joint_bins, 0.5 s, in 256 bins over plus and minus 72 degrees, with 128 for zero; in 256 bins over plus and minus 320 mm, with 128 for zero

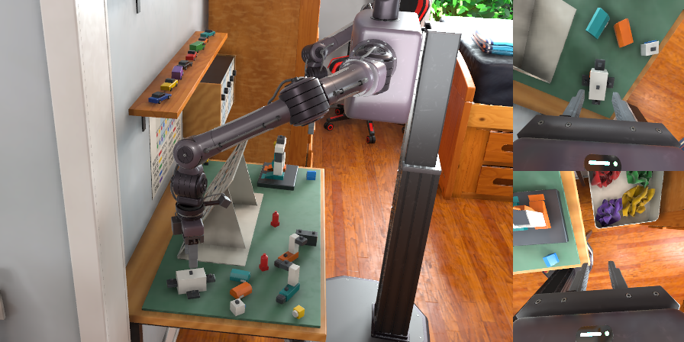R joints 96 92 -126 135 -67 -21 -55, 259 -324 141, 0 0 -100, 6 -100 0, 36. L joints 92 66 -126 68 -59 13 -57, 460 536 109, -1 -1 -100, -45 89 0, 52. Torso joints 739. Base. Camera 95 1689 954, 16 -88 -45, -98 -20 4

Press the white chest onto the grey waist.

128 128 128 128 128 128 128 83 121 124 128 123 134 130 129 120 128 128 128 128
